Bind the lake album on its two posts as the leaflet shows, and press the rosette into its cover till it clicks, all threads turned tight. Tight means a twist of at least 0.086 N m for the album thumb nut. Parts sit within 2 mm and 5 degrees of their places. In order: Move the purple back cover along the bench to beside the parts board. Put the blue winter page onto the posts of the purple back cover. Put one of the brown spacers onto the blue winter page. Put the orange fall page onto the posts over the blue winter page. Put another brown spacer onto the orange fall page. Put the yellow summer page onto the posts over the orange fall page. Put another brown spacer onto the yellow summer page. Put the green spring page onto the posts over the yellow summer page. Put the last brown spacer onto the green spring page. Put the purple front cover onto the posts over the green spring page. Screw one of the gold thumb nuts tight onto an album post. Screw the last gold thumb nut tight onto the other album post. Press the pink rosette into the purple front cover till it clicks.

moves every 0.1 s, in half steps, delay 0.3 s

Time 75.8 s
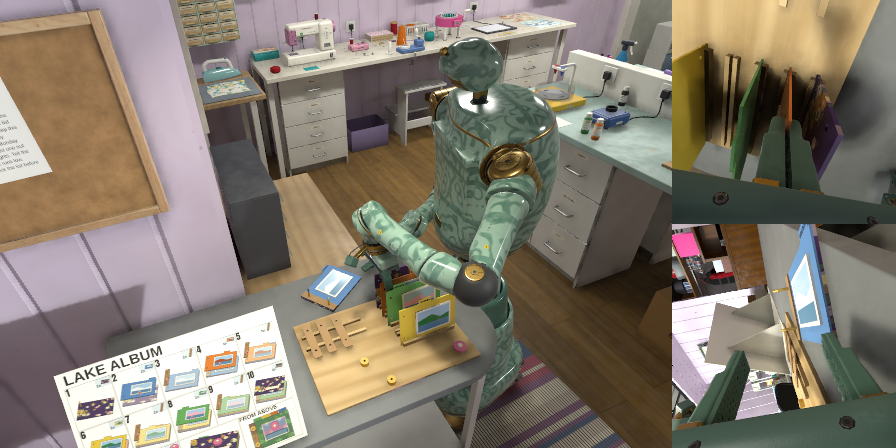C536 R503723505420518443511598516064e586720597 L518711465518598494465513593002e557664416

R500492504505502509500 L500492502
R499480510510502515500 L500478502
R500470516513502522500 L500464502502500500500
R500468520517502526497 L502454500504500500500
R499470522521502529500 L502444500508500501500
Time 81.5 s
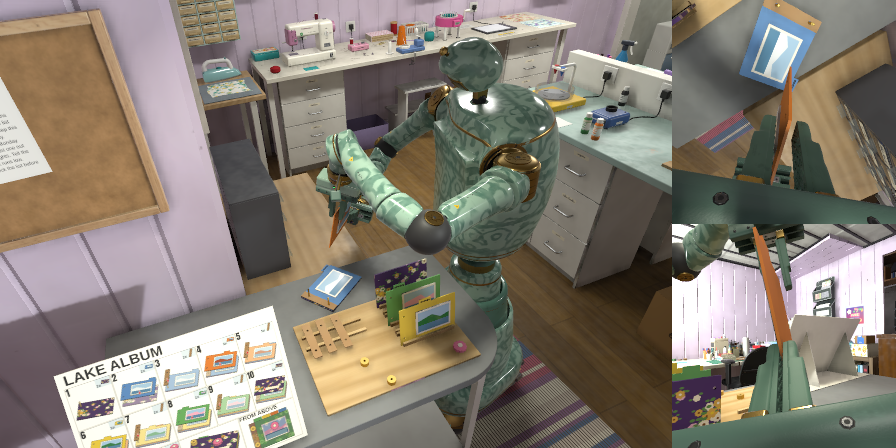C536 R494693523474460412408482536001e535694636 L486671495486598516409481536016e535640430

R503502504 L505474495500500500506
R505506511 L505470493
R506508513499502494500 L506476487498496500505
R507510511496502487500 L504488480498492498500
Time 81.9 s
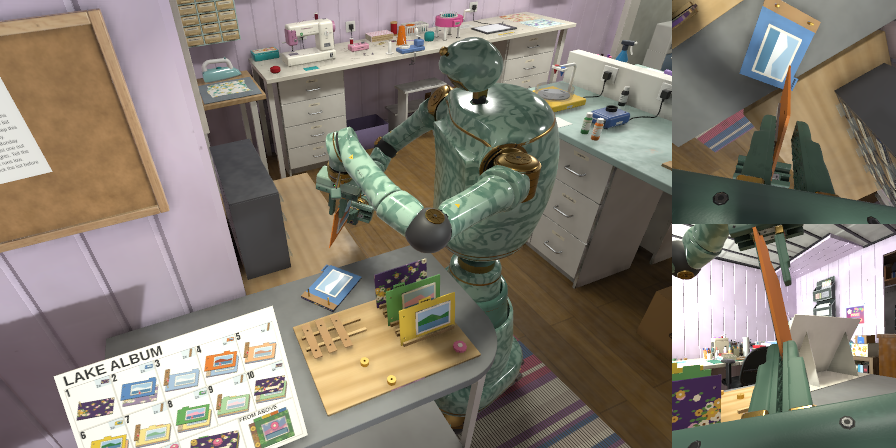C536 R494693523474460412408482536001e535694636 L487668494486598516409481536022e535638430

R508508501491504479500 L503506472499490496500
R505506491486506468500 L500522464499486496500
R504506480483506458500 L499542456497480496500
R503504474480508451500 L498560449497476496500e519534478
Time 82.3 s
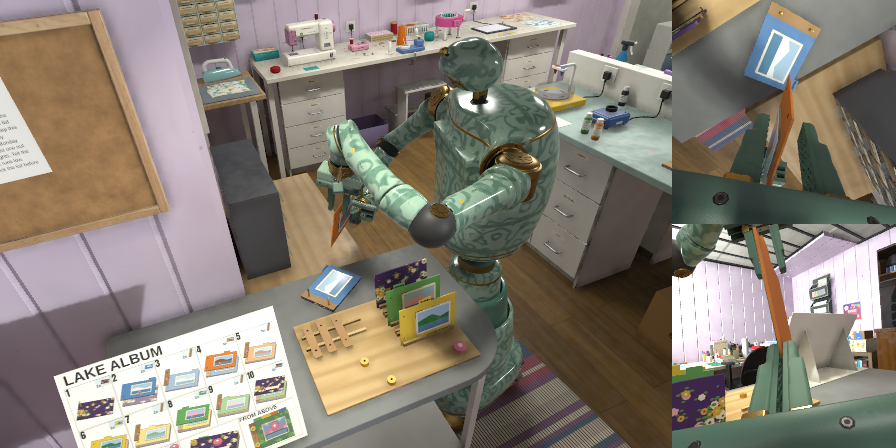C536 R495695525468460414408492538001e538695637 L488665490486598514407482532027e537635428

R503506472480508449500 L496572449497476494503
R503512474480508451500 L496574447497476494500
R503518478480510451500 L494572447497474494500
R502524480480510449500 L496574447497474494500
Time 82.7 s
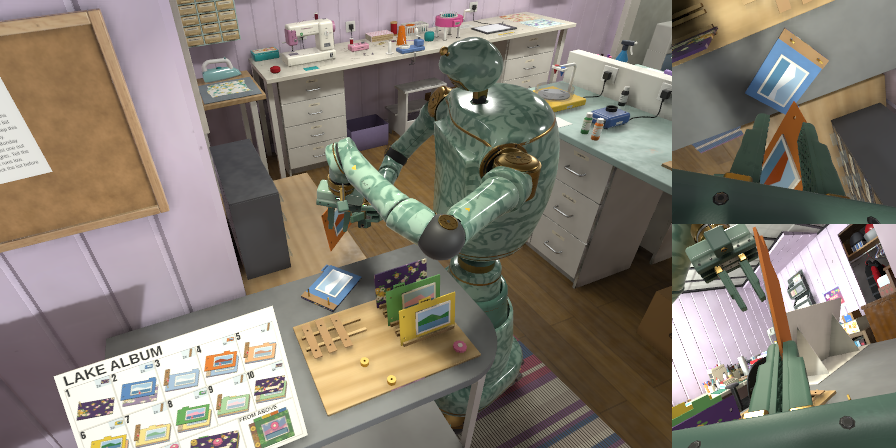C536 R496696520451464421413528541001e547705631 L487677480488599510402487517028e541642423

R502526480480508449500 L497574445497474494500
R502530480480508451500 L497572445495474493500
R502532480480510451500 L494572447495474493500
R502532480480510449500 L494574447497474494503
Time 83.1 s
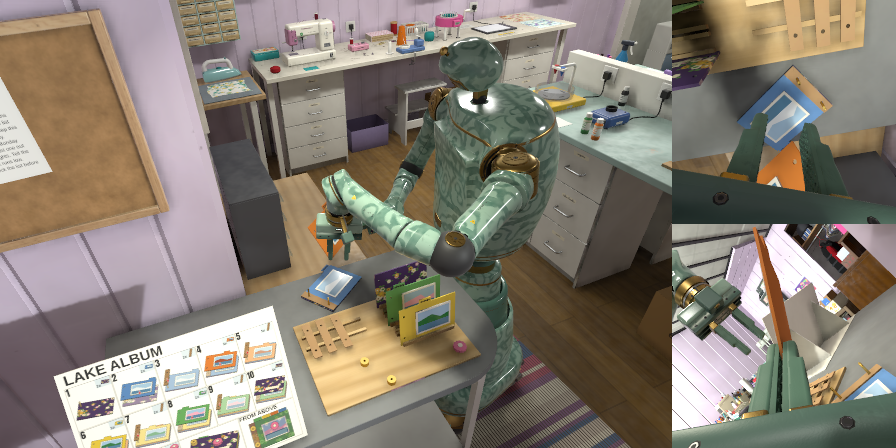C536 R496700515434475429433563540001e562714621 L486692468492599506400492498030e546649420

R504534480480508449500 L496574447497474496500
R506540481480508449500 L498572451497476496500
R508546481480508451500 L497568459497480496500
R508550481482508453500 L496562465497484496500
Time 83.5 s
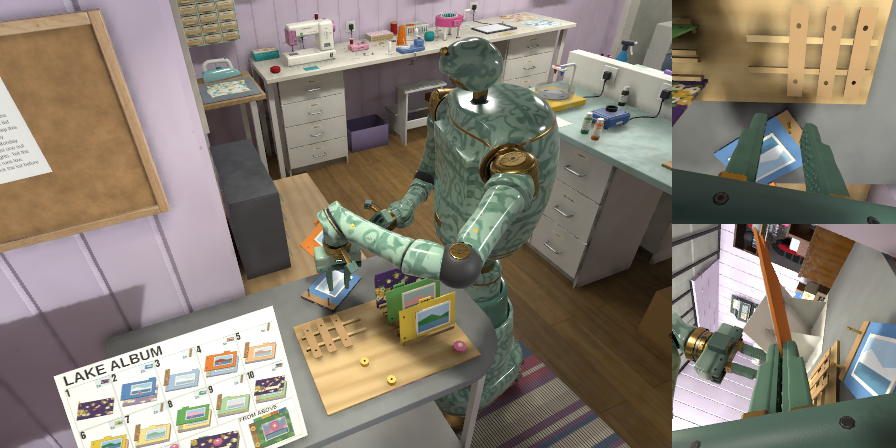C536 R497705511424490436460585533001e570718612 L485706458496600503402497481033e548653419

R508548483483508456500 L499552476496488498500
R508542487484506464500e509502475 L500544484498492500500
R507530491491504477500 L499530492
R504514497495502489500 L500514496500498500500
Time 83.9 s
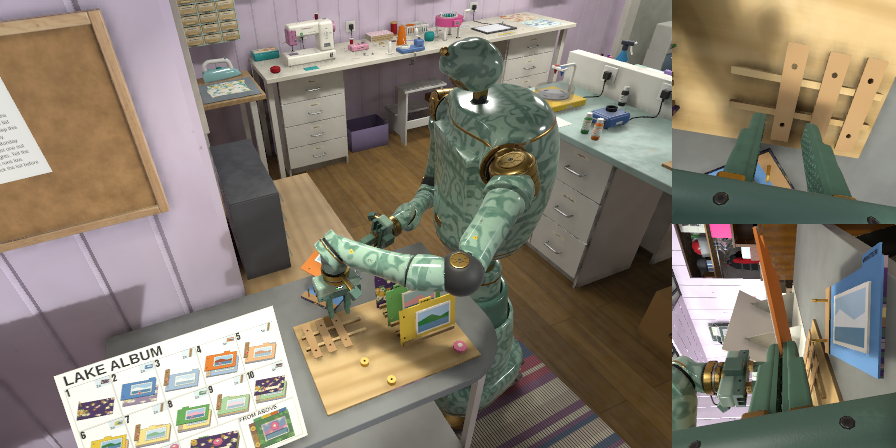C536 R499715507420512441499598521001e577720602 L485721449500600500406500467033e550660419

hold
R500500500500500500500
R500502500
hold
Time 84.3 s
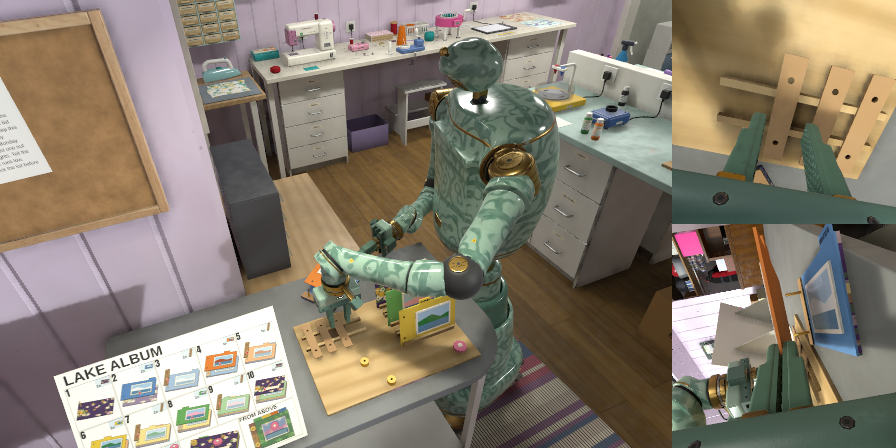C536 R500719506421518442511598516001e578720600 L485725448500600500407500465033e550662419

hold
L500514502
L502526502
L502532502
L502532500
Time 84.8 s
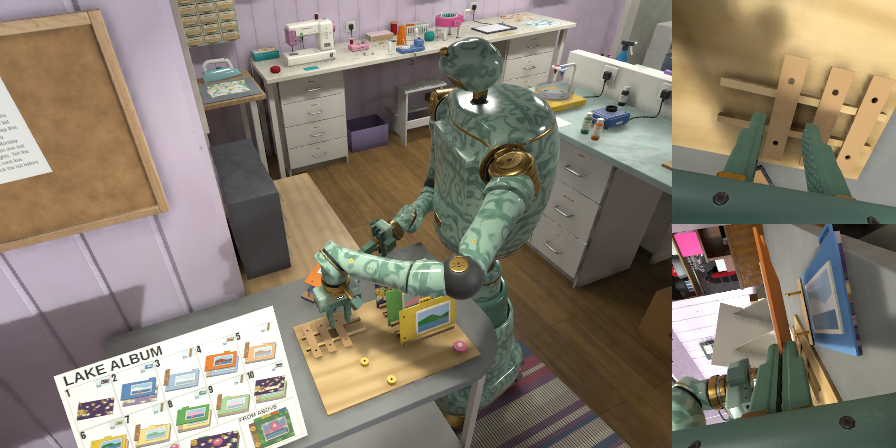C536 R499719506421518442511598516001e578720600 L485725448500600500406500465033e550662419

L500528500
L500520500
L502512502
L502508500
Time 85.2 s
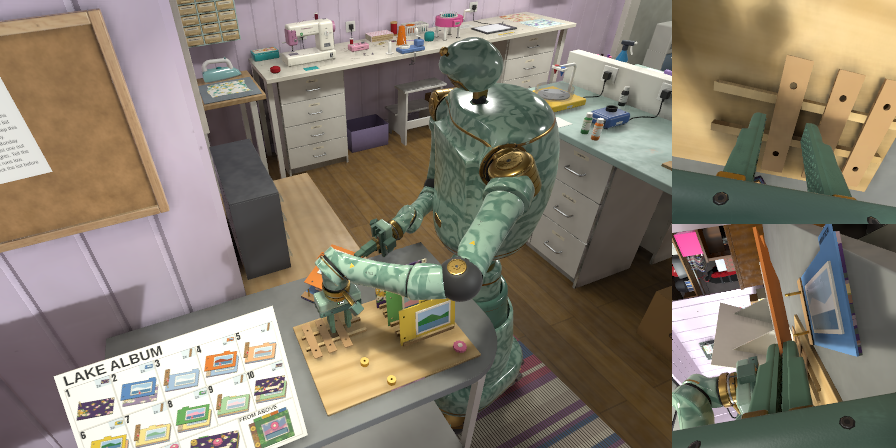C536 R499719506421518442511598516001e578720600 L485731448500600500406500465033e550665420

L500504500
hold
hold
L500500500500500500467
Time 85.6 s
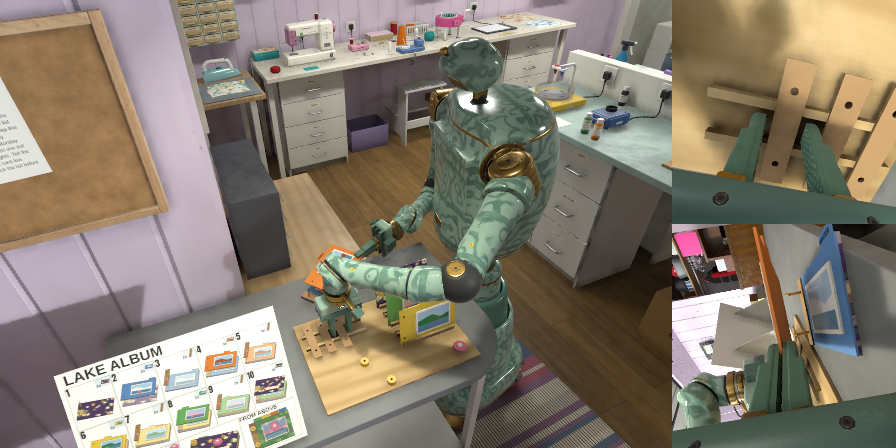C536 R499719506421518442511598516001e578720600 L485733448500600500406500465033e550666421

hold
hold
hold
hold
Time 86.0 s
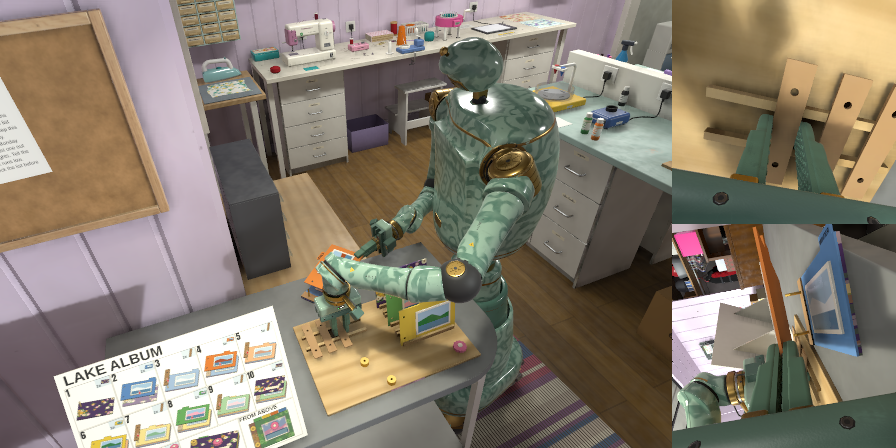C536 R499719506421518442511598516001e578720600 L485733448500600500406500465021e550666421

hold
L500486504500498500500
L495468507500494500500
L486454514500486500500
L474452527500474500500
L461462541500462500500
L449476554498454500500
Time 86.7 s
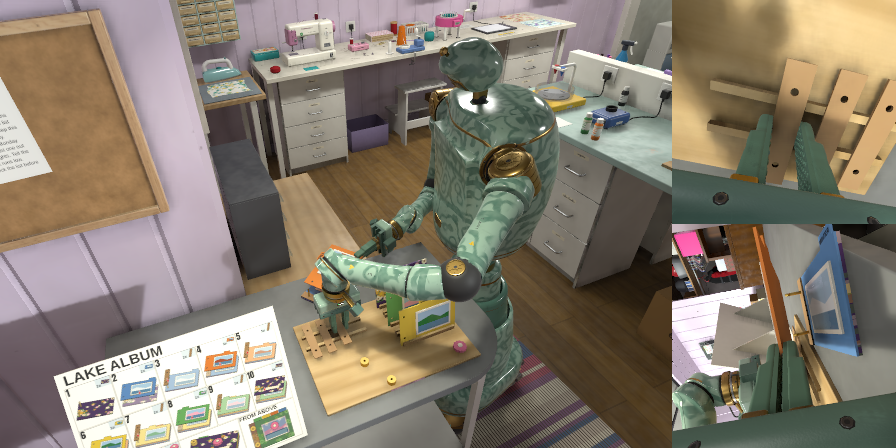C536 R499719506421518442511598516001e578720600 L484728449500600500408500461021e549663421

L442492559498450500500
L440502561500450502500
L449508552500458502500
L461508541500466502500
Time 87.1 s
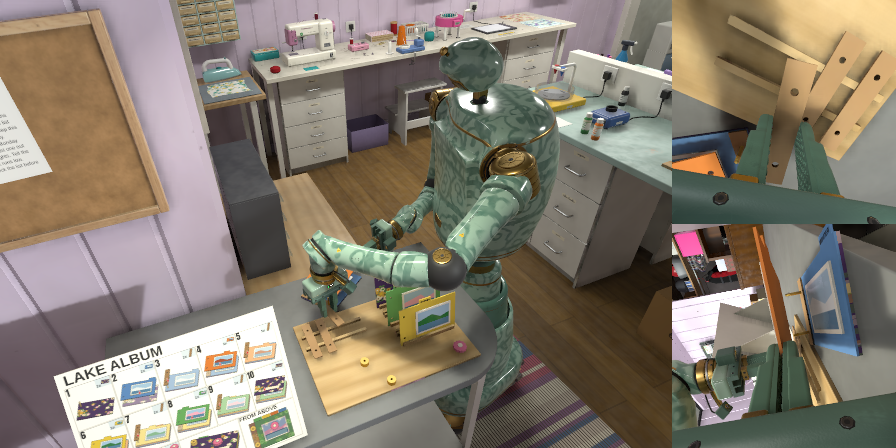C536 R499719506421518442511598516001e578720600 L474721458500600500423500436021e538660430

L477506523500480502500
hold
L500502500
hold
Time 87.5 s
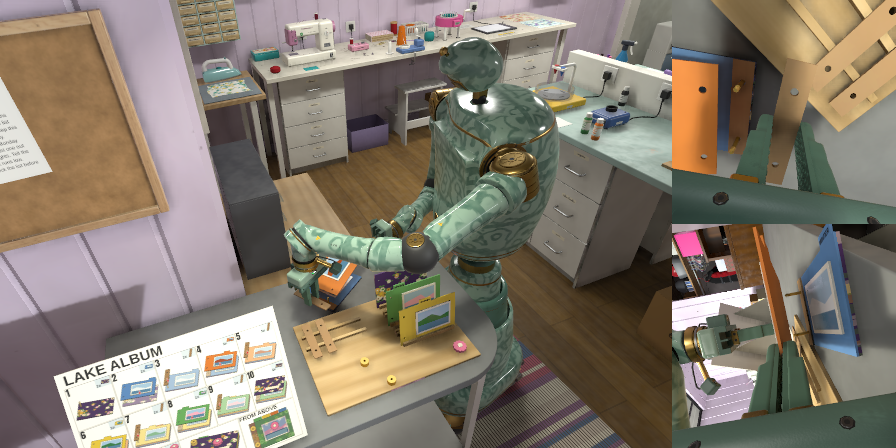C536 R499719506421518442511598516001e578720600 L464722468500600500444500417021e530660440

R500502500
R497502494
R494504487
R492506483
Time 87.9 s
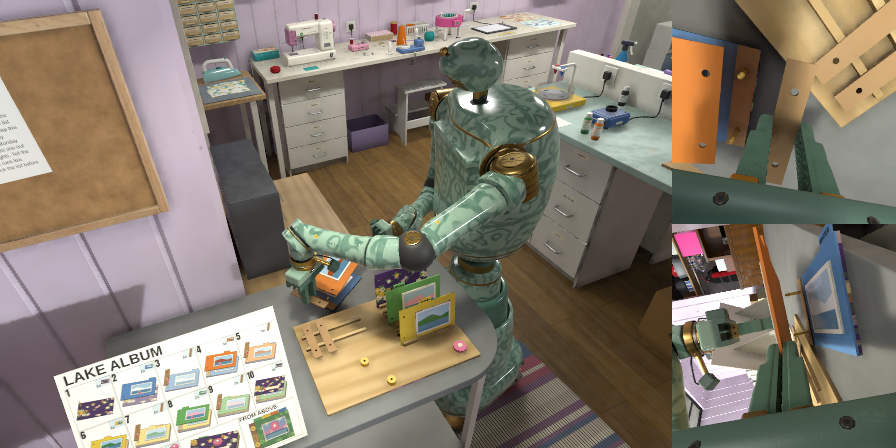C536 R499719506421518442511598516001e578720600 L464722469500600500445499416021e530661440

R490506483500502500500
R490504483
R492506485
R495506491
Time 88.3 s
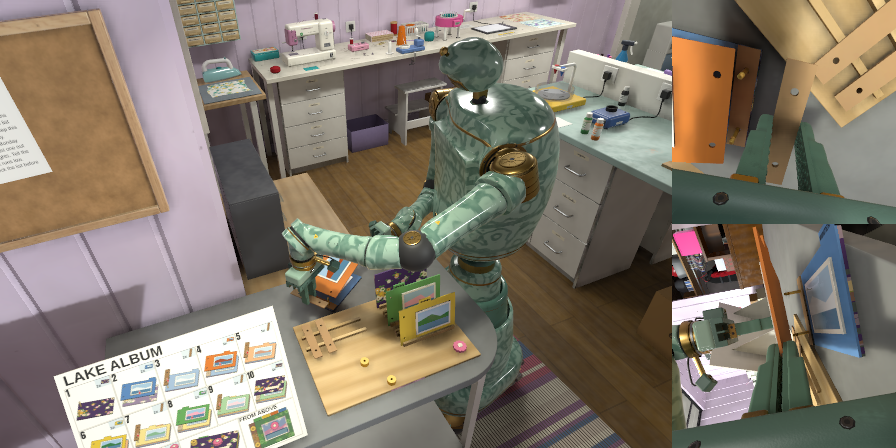C536 R498720503421518442511598516001e577720597 L464722469500600500445499416021e530661440

R500506498
R502506500
R502508500
R500510500
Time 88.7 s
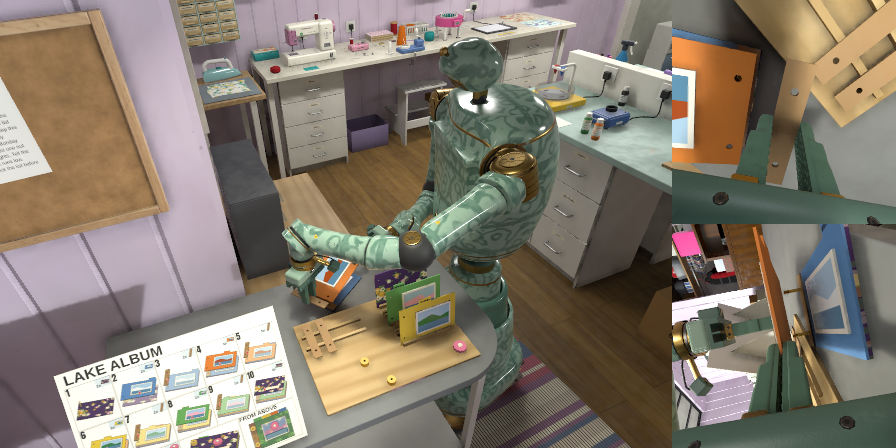C536 R496720500420518442511598516001e576719594 L464722469500600500445499416021e530661440

R500512500
R502512500
R502512500
R502512500
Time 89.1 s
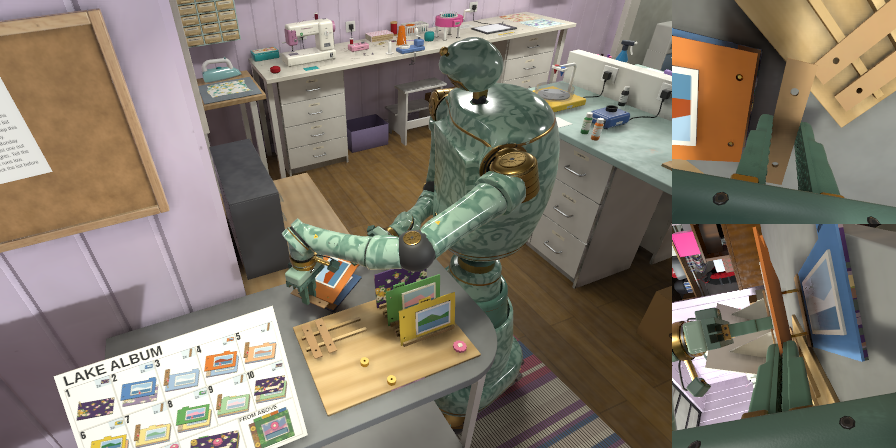C536 R496722500420518442511598516001e576719594 L464722469500600500445500416021e530661440

R500512500
hold
hold
hold
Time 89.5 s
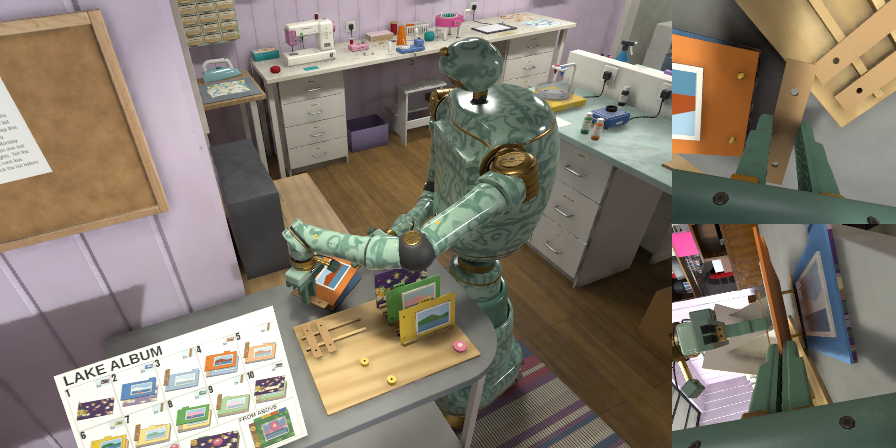C536 R496724500420518442511598516001e577720594 L464722469500600500445499416021e530661440

R502502500500500500516
hold
hold
hold
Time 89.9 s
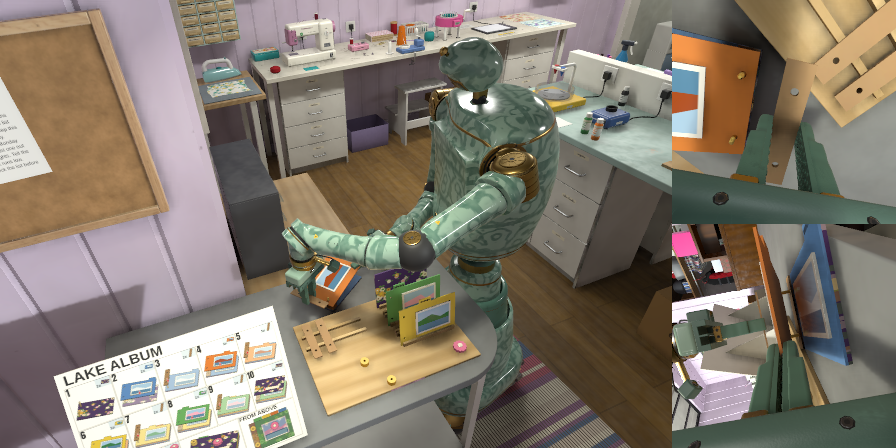C536 R496725500420518442511598516001e577720594 L464722469500600500445499416021e530661440

R500500500500500500518
hold
hold
hold
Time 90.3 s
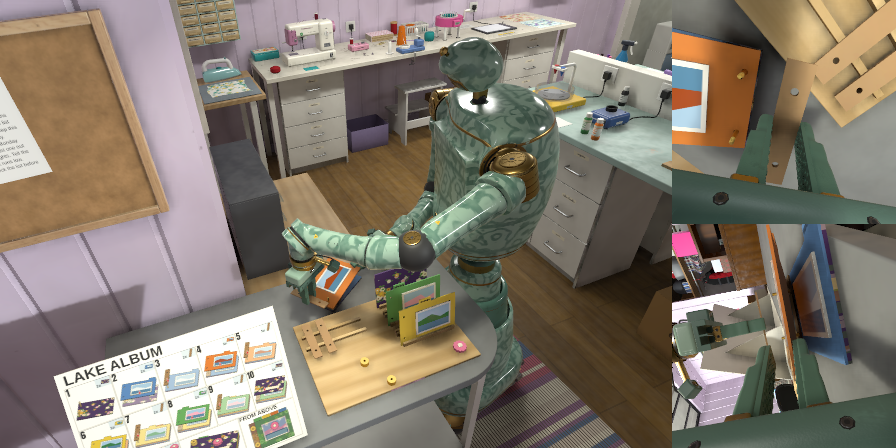C536 R496725500420518442511598516031e577720594 L464722469500600500445499416021e530661440

R502502500500500500518
hold
hold
hold
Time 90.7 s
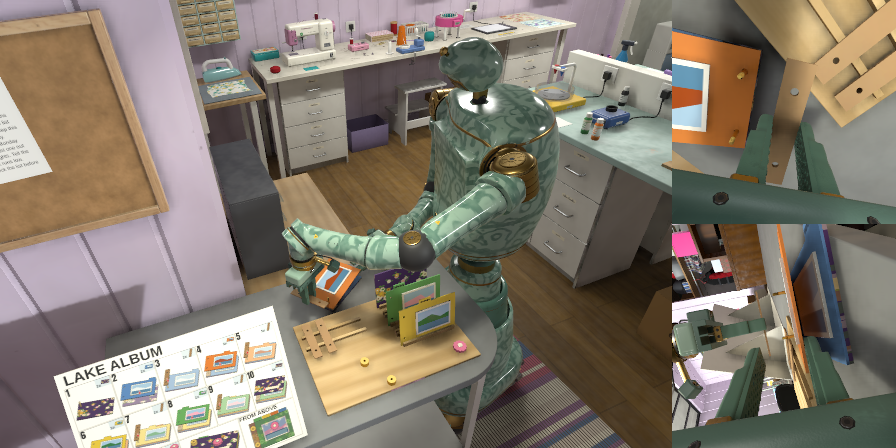C536 R496725500420518442511598516049e577720594 L464722469500600500445499416021e530661440

R504502502
R511502507
R519500512
R524500517
R526498519
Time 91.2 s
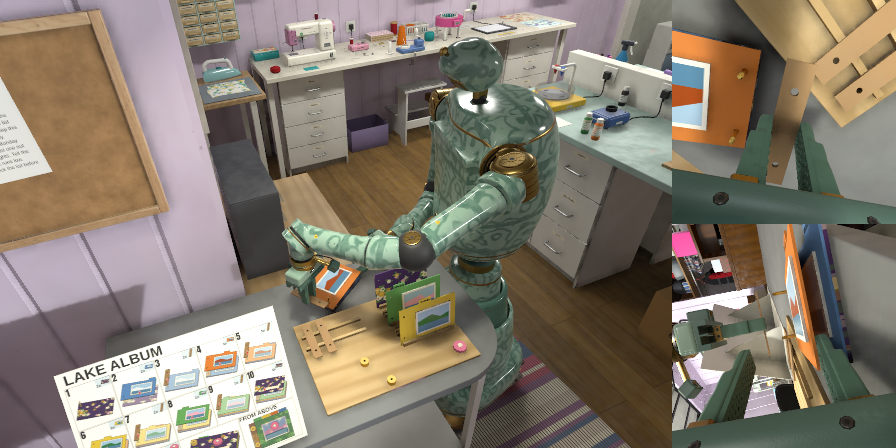C536 R497725500420519442511598516053e578720595 L464722469500600500445500416021e530661440

R524496517
R519498512
hold
hold
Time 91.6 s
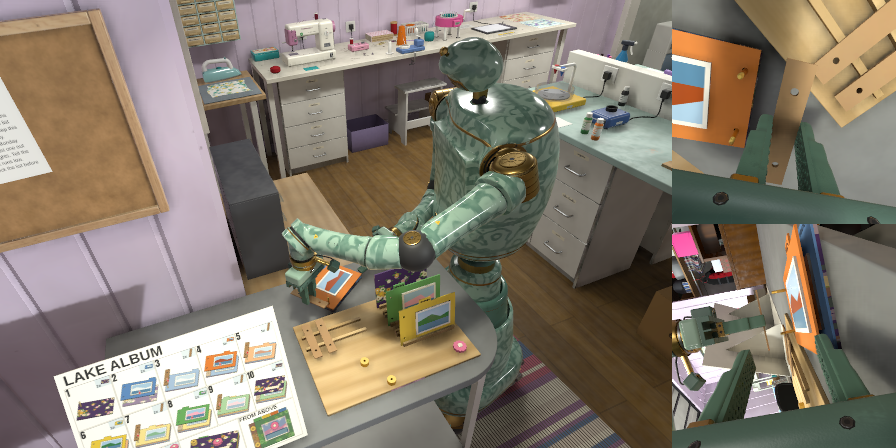C536 R502724504421519442511598516053e582720599 L464722469500600500445500416021e530661440

R500502500
hold
L503504506
L508508517
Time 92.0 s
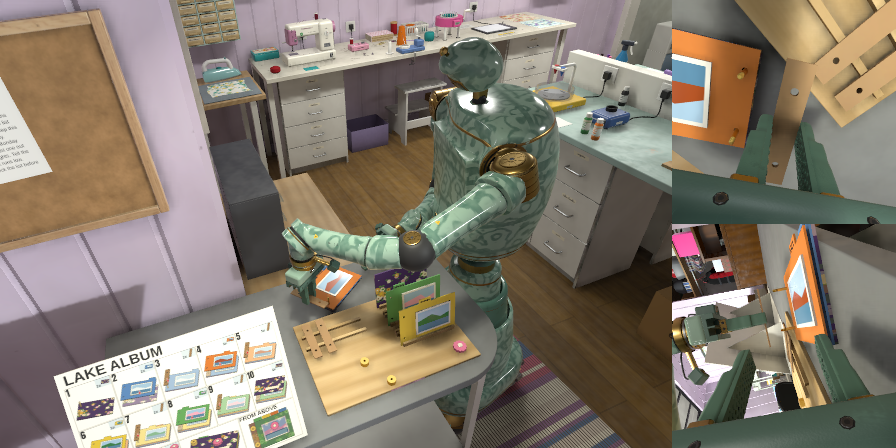C536 R503723505420519442511598516053e583720600 L464722469500600500445500416021e530661440

L515512526
L518514532
L520514535
L516514532
L513514524
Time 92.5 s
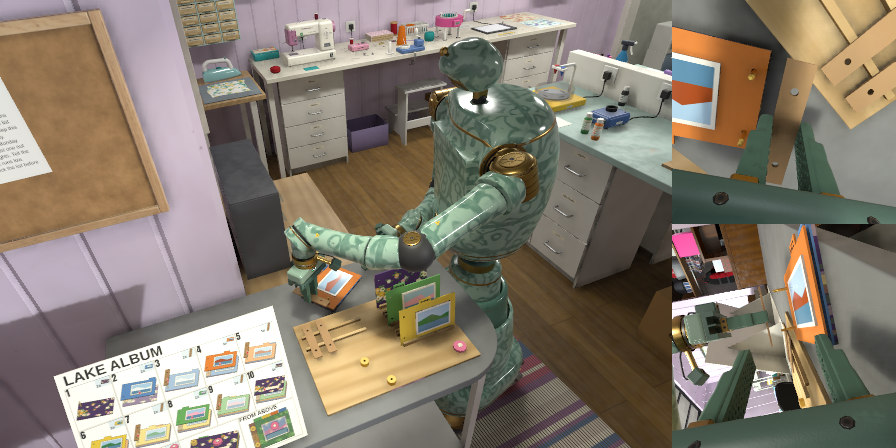C536 R503723505420519442511598516053e583720600 L466724473499600499445499416021e530662441

L508512513
L505510507
hold
hold
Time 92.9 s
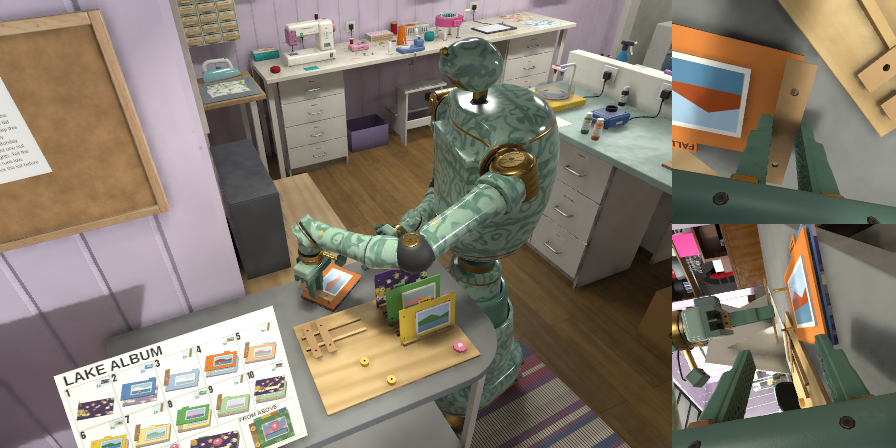C536 R503723505420519442511598516053e583720600 L469726479500600499445499416021e531663442

hold
L500502500500498500500
L500504500
L500506500
L500508500
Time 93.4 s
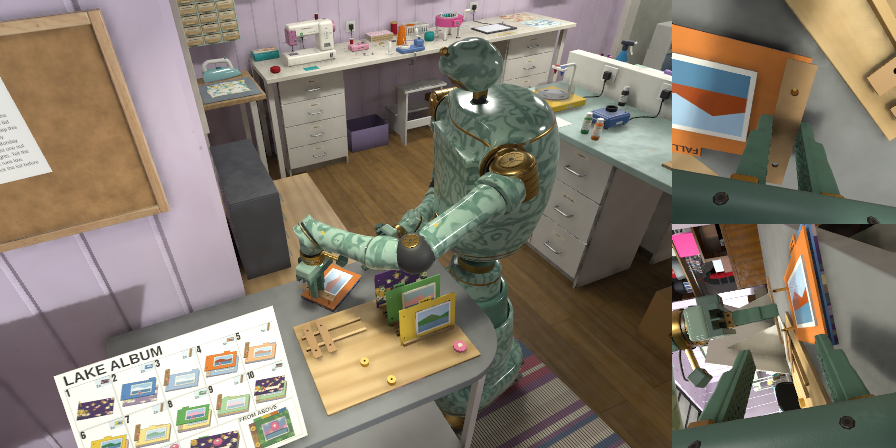C536 R503723505420519442511598516053e583720600 L469727479500600500445499416021e530664442

L500510500
L500512500
L500512500
L500512500
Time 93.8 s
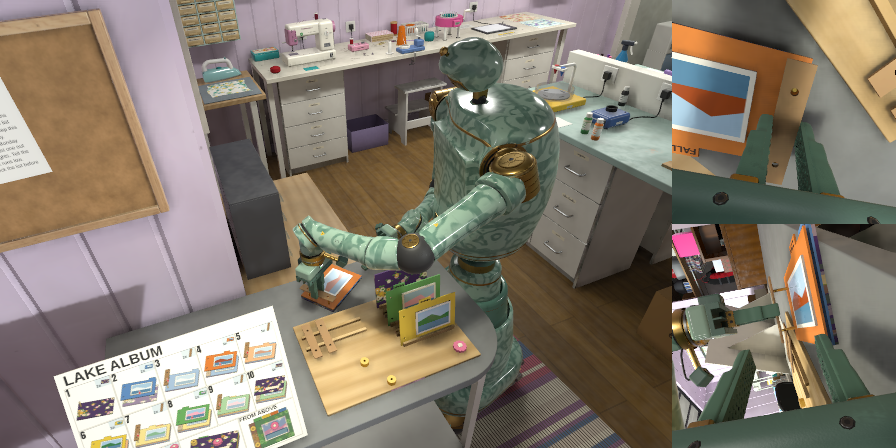C536 R503723505420519442511598516053e583720600 L469728479500600500446500416021e530664442

L502512500
L502512500
L502516500
L500502500500500500500
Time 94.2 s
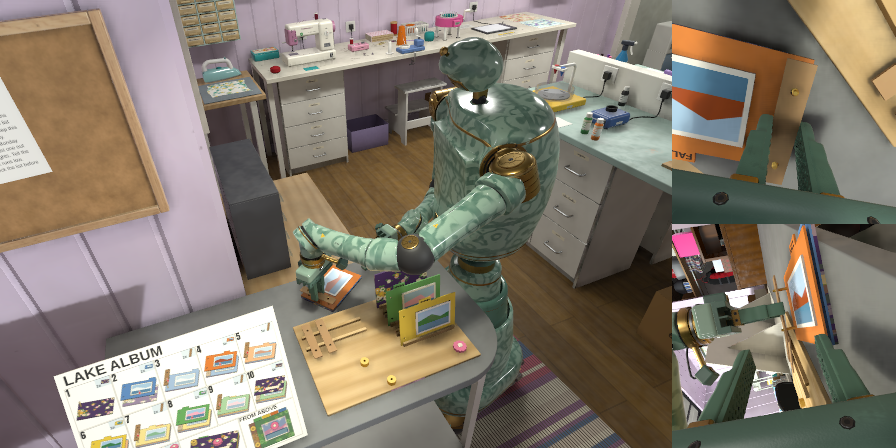C536 R503723505420519442511598516053e583720600 L469730479499600500446499416021e531665443

hold
hold
hold
hold
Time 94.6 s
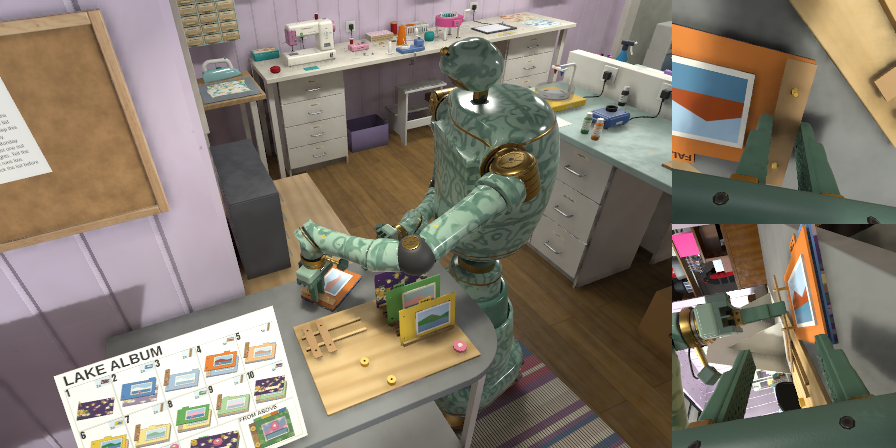C536 R504723505420519442511598516053e583720600 L469731479499600500446499416021e531665442

hold
L502502500500500498500
L502502498
hold
L500504500500502500500
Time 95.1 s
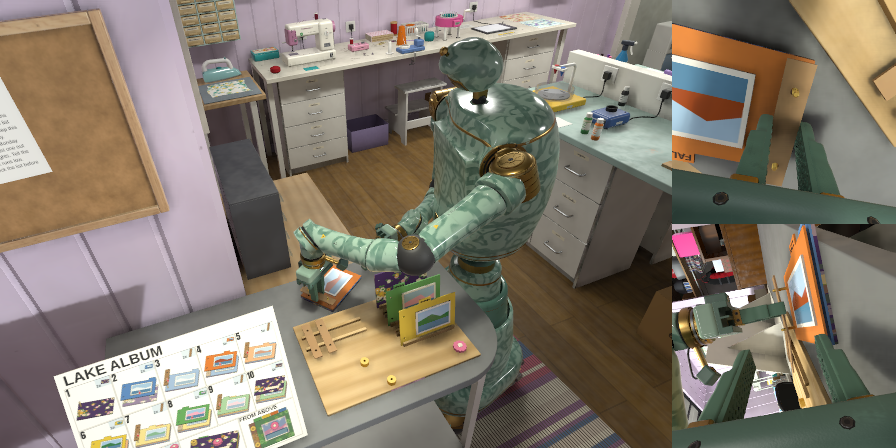C536 R503723505420519442511598516053e583720600 L469730479499600500446499416021e531665442

L500506500
L500508500
L500510500
L502512500
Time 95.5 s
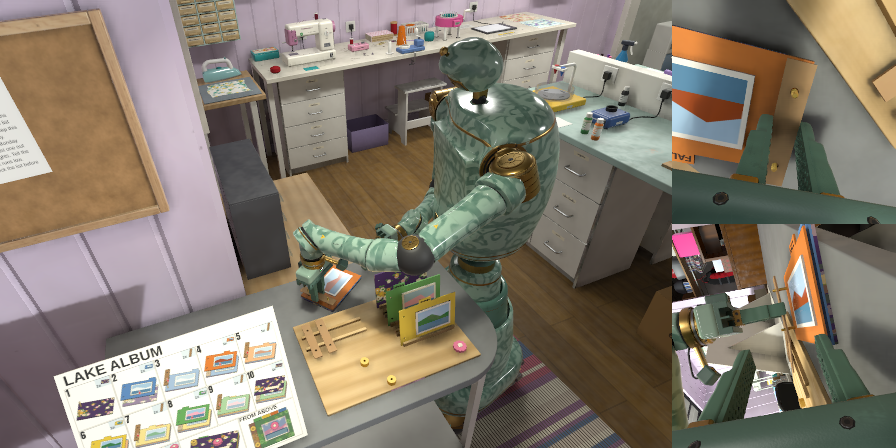C536 R503723505420519442511598516053e583720600 L469731479500600500445500416021e531665443

L502512500
L500510500
L500508500
hold
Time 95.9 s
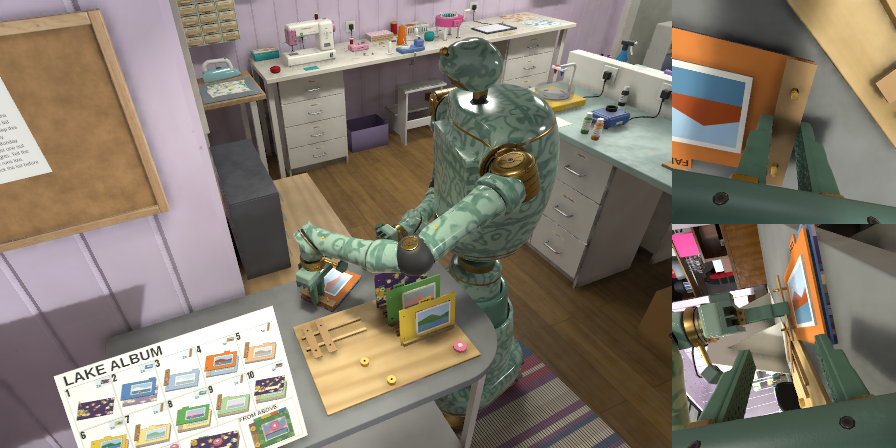C536 R503723505420519442511598516053e583720600 L469733479500600500445500416021e531666443

hold
L502502500500500500510
L502502500500500500507
L500500500
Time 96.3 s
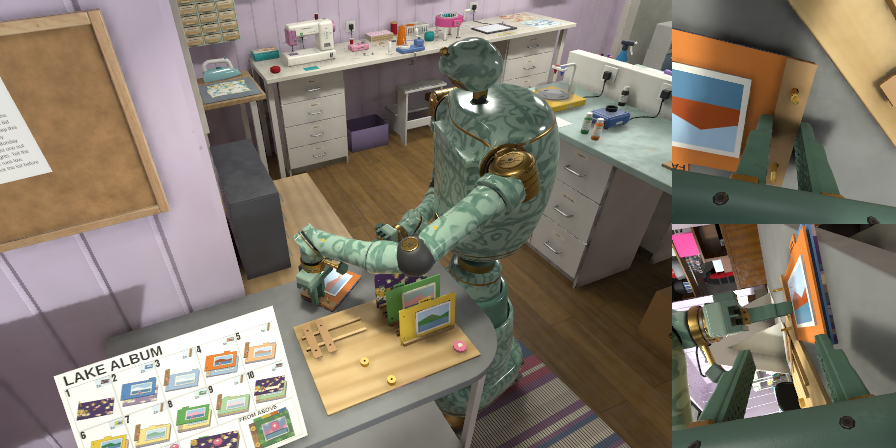C536 R503723505420519442511598516053e583720600 L469734479500600500445500416021e531667443

L500488498500502500500
L502472498500506500500
L509460491500514498500
L516456484502522496500
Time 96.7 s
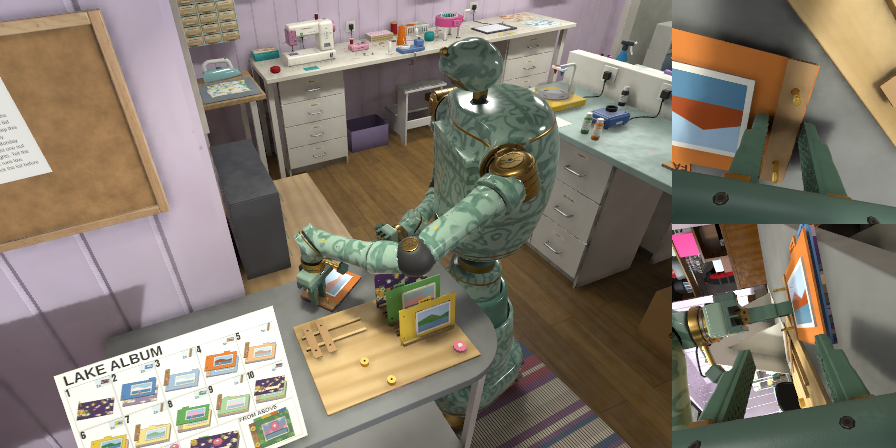C536 R503723505420519442511598516053e583720600 L469734479500600500445500416028e531667443

L525456475502534496500
L532462468502544496500
L535462462505550495500
L537464462505552495500
